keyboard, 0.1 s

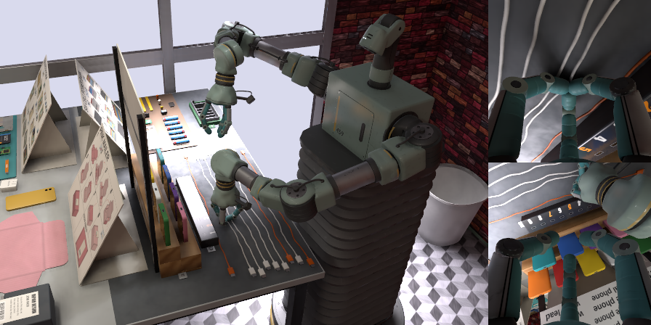R -62 845 1327, -14 94 -31, -40 -34 -85, 29, tips 0 -23 146, 19 11 146, -19 11 146. L -30 1116 1208, 0 100 0, -17 0 -99, 0, tips 0 7 133, 8 -4 133, -6 -4 133. Base. Camera 1116, 2 59 81, 100 -3 0

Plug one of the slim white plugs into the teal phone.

L> d2 r8 s3
